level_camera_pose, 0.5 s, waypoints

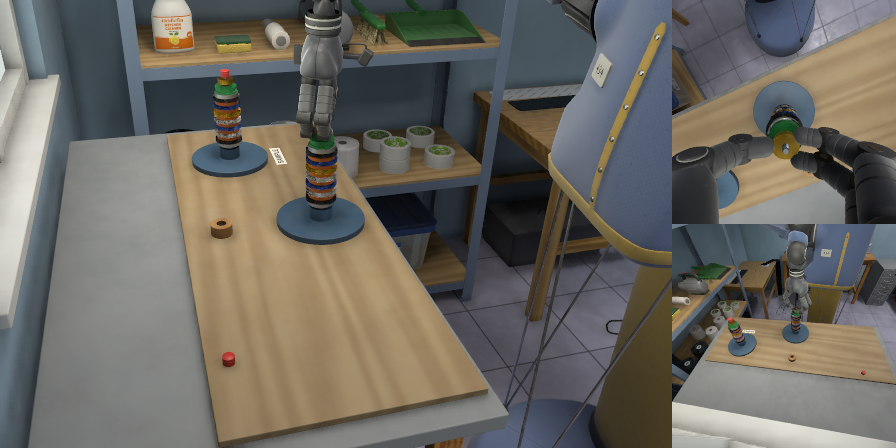R -15 471 1117, 0 100 -1, -20 -1 -98, 20, tips 0 -23 158, 15 20 160, -15 19 159. Base. Camera 668, 1 51 86, 100 -2 0
R496618529500600499480499402020t500500500i500500500m500500500 B500500500

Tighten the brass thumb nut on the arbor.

R497618529500600499410499456006t500511494i500489495m500491496
